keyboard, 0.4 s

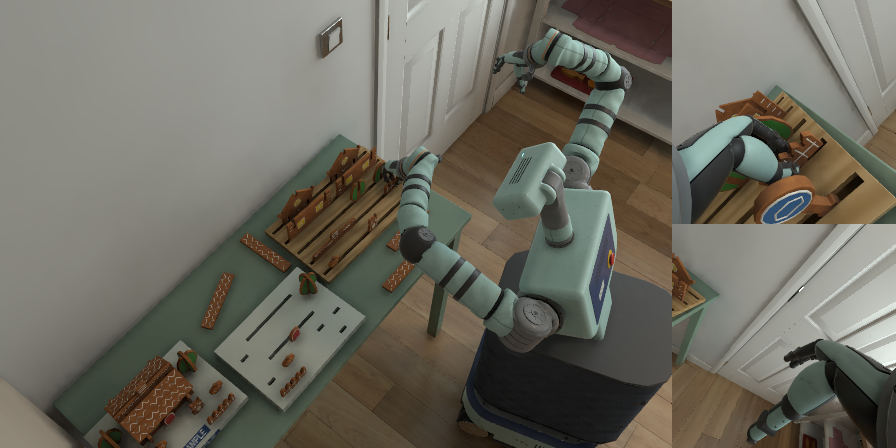R 422 1353 1361, 0 100 0, -59 0 80, 81, tips 13 -10 103, 18 89 104, 3 90 105. L 110 1608 1215, 0 100 0, 74 0 -68, 4, tips 13 -31 105, 18 -47 106, 3 -48 105. Base. Camera 1647, -3 83 55, 100 4 0

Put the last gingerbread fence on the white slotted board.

L> r11 x4 middle 0 1 0
